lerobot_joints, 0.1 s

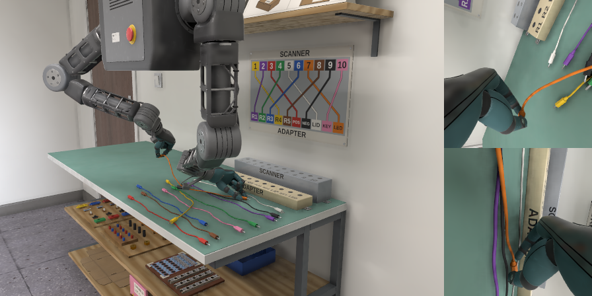R joints 1 2 -71 73 -60 -86 41, 320 -20 11, 32 -75 -58, 92 40 -1, 12, tips 13 28 124, 15 65 125, 6 44 75, -10 41 66. L joints -49 46 -29 136 -49 -79 53, 183 314 123, -1 58 -81, -100 0 1, 0, tips 15 -37 125, 15 -60 126, 7 -45 66, -10 -41 59. Torso joints 526. Base. Camera -510 -971 444, 60 77 -20, 79 -61 0
{"right_j1.pos": 1.2, "right_j2.pos": 1.9, "right_j3.pos": -71.3, "right_j4.pos": 73.3, "right_j5.pos": -60.5, "right_j6.pos": -85.6, "right_j7.pos": 40.7, "right_grip.pos": 12, "right_thumb_x.pos": 13.2, "right_thumb_y.pos": 27.5, "right_thumb_z.pos": 124.5, "right_index_x.pos": 15.0, "right_index_y.pos": 64.7, "right_index_z.pos": 125.1, "right_middle_x.pos": 6.2, "right_middle_y.pos": 43.6, "right_middle_z.pos": 74.8, "right_ring_x.pos": -10.1, "right_ring_y.pos": 40.5, "right_ring_z.pos": 66.3, "left_j1.pos": -49.3, "left_j2.pos": 45.6, "left_j3.pos": -29.5, "left_j4.pos": 135.7, "left_j5.pos": -48.5, "left_j6.pos": -78.7, "left_j7.pos": 52.7, "left_grip.pos": 0, "left_thumb_x.pos": 15.1, "left_thumb_y.pos": -37.5, "left_thumb_z.pos": 124.9, "left_index_x.pos": 15.5, "left_index_y.pos": -59.7, "left_index_z.pos": 126.0, "left_middle_x.pos": 6.7, "left_middle_y.pos": -44.6, "left_middle_z.pos": 66.2, "left_ring_x.pos": -10.0, "left_ring_y.pos": -41.5, "left_ring_z.pos": 58.7, "t1.pos": 526.2, "forward.pos": 0.0, "left.pos": 0.0, "turn_left.pos": 0.0}

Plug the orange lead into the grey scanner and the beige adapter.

{"right_j1.pos": 1.2, "right_j2.pos": 2.0, "right_j3.pos": -71.3, "right_j4.pos": 73.2, "right_j5.pos": -60.4, "right_j6.pos": -85.4, "right_j7.pos": 40.8, "right_grip.pos": 6, "right_thumb_x.pos": 15.2, "right_thumb_y.pos": 34.5, "right_thumb_z.pos": 124.5, "right_index_x.pos": 15.0, "right_index_y.pos": 60.6, "right_index_z.pos": 126.1, "right_middle_x.pos": 6.1, "right_middle_y.pos": 43.5, "right_middle_z.pos": 74.8, "right_ring_x.pos": -10.1, "right_ring_y.pos": 40.5, "right_ring_z.pos": 66.3, "left_j1.pos": -49.4, "left_j2.pos": 45.6, "left_j3.pos": -29.5, "left_j4.pos": 135.8, "left_j5.pos": -48.5, "left_j6.pos": -78.8, "left_j7.pos": 52.7, "left_grip.pos": 0, "left_thumb_x.pos": 15.9, "left_thumb_y.pos": -44.7, "left_thumb_z.pos": 122.9, "left_index_x.pos": 16.6, "left_index_y.pos": -51.9, "left_index_z.pos": 123.9, "left_middle_x.pos": 6.7, "left_middle_y.pos": -44.6, "left_middle_z.pos": 66.3, "left_ring_x.pos": -10.0, "left_ring_y.pos": -41.5, "left_ring_z.pos": 58.8, "t1.pos": 526.0, "forward.pos": -0.1, "left.pos": 0.1, "turn_left.pos": 0.0}
